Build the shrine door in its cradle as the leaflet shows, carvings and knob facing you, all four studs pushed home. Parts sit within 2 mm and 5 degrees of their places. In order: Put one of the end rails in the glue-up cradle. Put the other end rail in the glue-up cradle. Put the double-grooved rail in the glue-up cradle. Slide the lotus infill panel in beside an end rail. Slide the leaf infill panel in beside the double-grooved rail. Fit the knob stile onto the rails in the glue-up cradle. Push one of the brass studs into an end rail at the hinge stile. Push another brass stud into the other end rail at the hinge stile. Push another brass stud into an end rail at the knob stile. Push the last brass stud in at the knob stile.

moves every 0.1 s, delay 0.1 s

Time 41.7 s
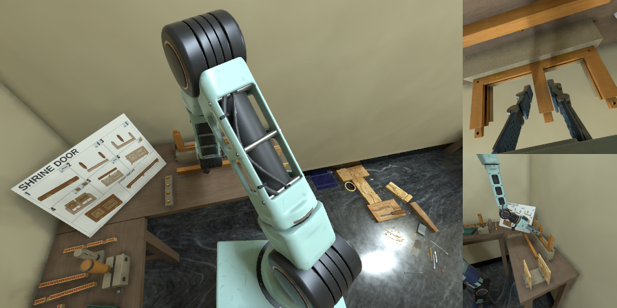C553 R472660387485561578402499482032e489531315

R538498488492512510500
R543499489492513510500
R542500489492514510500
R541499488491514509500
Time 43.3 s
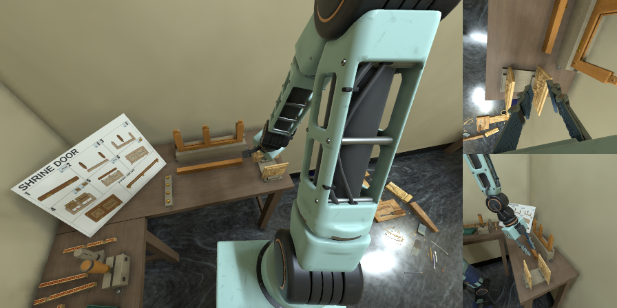C553 R530656366501590543437467570033e532511304

R523501491489515505500
R521502492489515504500
R519504492488514504500
R516506493487514504500
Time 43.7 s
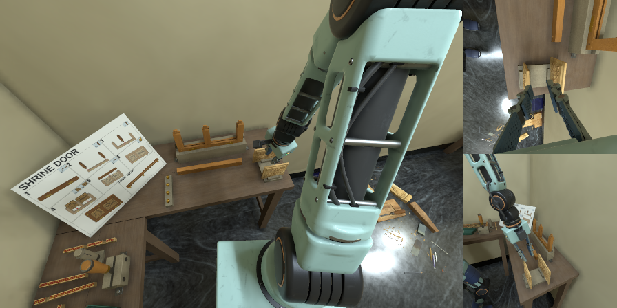C553 R540656362502596527457476587033e534510303

R513508495488513503500
R508508497489512502500
R504507498491509502500
R501504499495505501500
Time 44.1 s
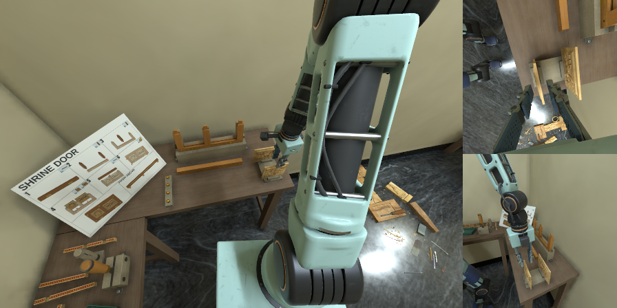C553 R546659359500600509476491597033e531514309

hold
R500500500
hold
R501503501
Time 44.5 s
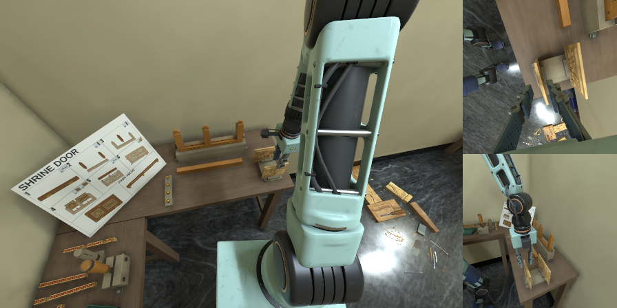C553 R546660359499600505481495598033e530516312

R502509502500499500500
R502516503
R502521502
R501522501
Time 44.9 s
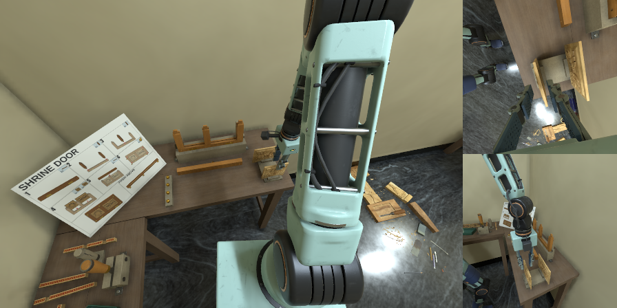C553 R547664360499600505480495598033e531518315

R500520500500500500500
R500515500
R500507500
hold
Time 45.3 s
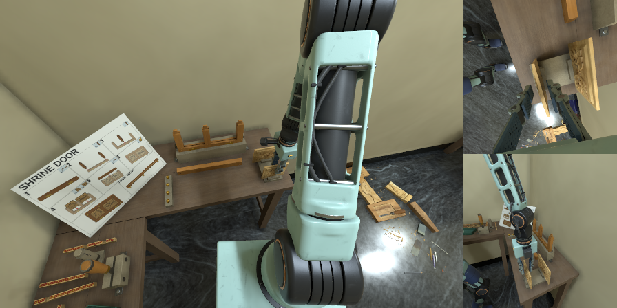C553 R547672360499600504480496598032e533523321

hold
R500500500500500500468
hold
hold
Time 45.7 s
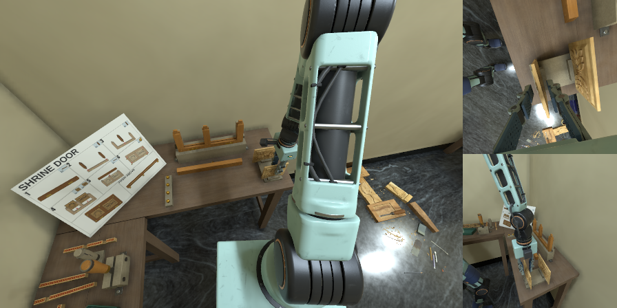C553 R547673360499600504480496598031e533524321

hold
hold
hold
hold
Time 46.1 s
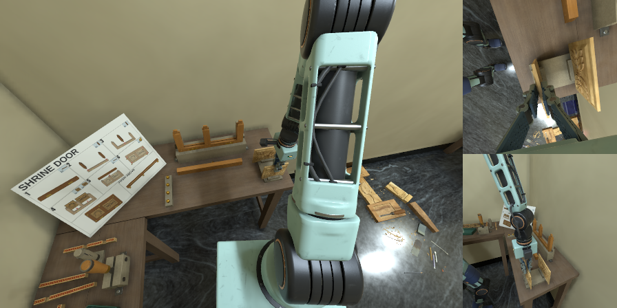C553 R547673360499600504480496598010e533524321

hold
R500489500
R498478500
R487468504498499503500
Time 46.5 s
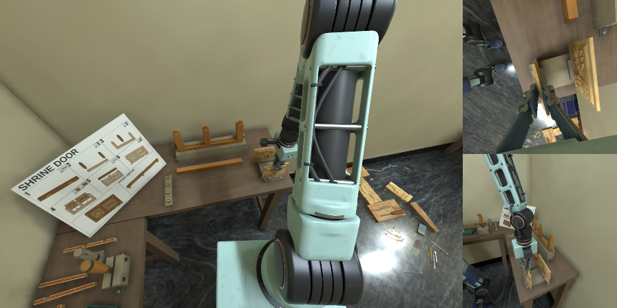C553 R547671360499600504480496598010e533523320

R473465509496499505500
R461468514496499504500
R454474514497500503500
R451476515498500502500
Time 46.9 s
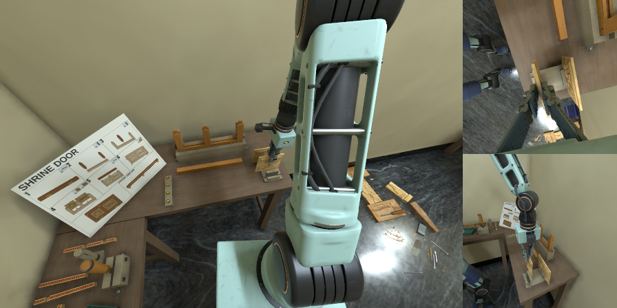C553 R537657363494600500479499598010e527517313

R451477515498500502500
R451477514
R450476514499500501500
R452476514499500501500e487500496
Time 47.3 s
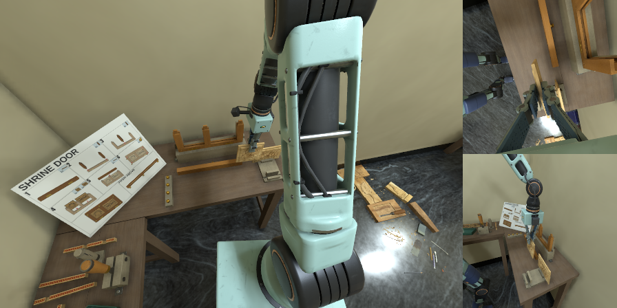C553 R515647369492600497479501598010e517515309

R453476514
R453476514499500500500
R451475515
R453476516500500499500
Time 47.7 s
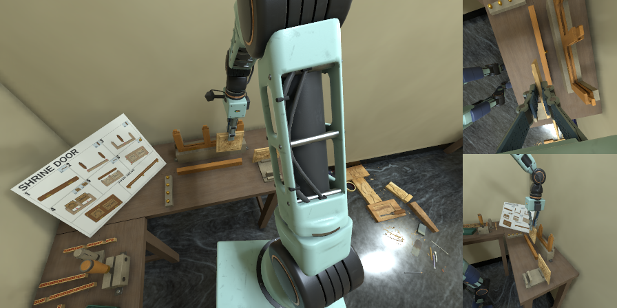C553 R494636376492600495479503598010e510516308

R453475517
R454477518501500499500
R453478520501500498500
R453481522502500498500
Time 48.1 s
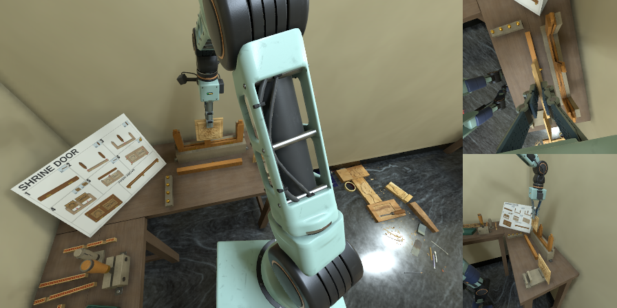C553 R474625383495600495479504598010e502520310

R456485522502501498500
R465492518503501498500
R476499513503500498500
R488501507502500499500
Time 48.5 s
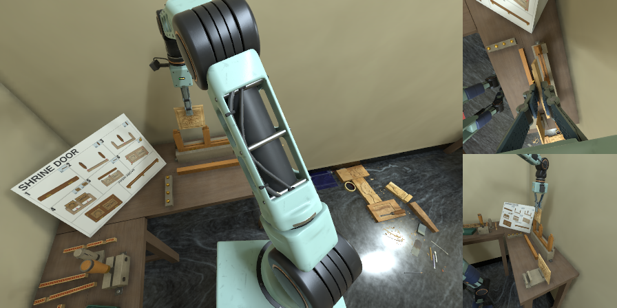C553 R456619392499600498480502598010e492530315

hold
hold
hold
hold
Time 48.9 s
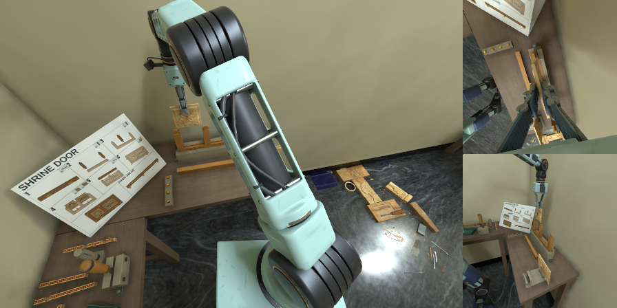C553 R452619394500600499480501598010e490532316

hold
R501502498500499497500
R502504497500499495500
R502504498499500495500
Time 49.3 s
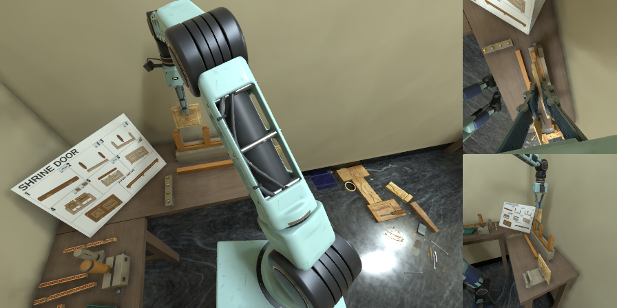C553 R453620393503600499479501598010e489533316

R501504499
R501505500500500499500
R501506500
R500506500
